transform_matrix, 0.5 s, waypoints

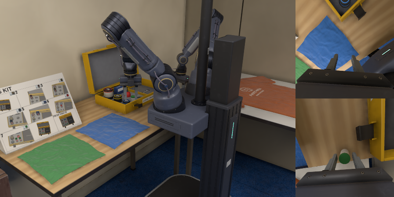R 301 -302 39, 0 8 -100, 100 -7 0, 48. L 279 189 161, 0 0 -100, -69 -72 0, 43. Base. Camera -753 1290 778, 59 -71 -38, -77 -64 0
right matrix: 0.069 0.998 0.005 0.301 0.994 -0.069 0.083 -0.302 0.083 -0.001 -0.997 0.039; gripper: 0.048
left matrix: 0.719 -0.695 -0.002 0.279 -0.695 -0.719 0.001 0.189 -0.002 0.001 -1.000 0.161; gripper: 0.043
base: 0.000 0.000 0.000

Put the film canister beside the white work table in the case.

right matrix: 0.069 0.998 0.005 0.301 0.994 -0.069 0.083 -0.301 0.083 -0.001 -0.997 0.040; gripper: 0.042
left matrix: 0.719 -0.695 -0.002 0.279 -0.695 -0.719 0.000 0.189 -0.001 0.001 -1.000 0.161
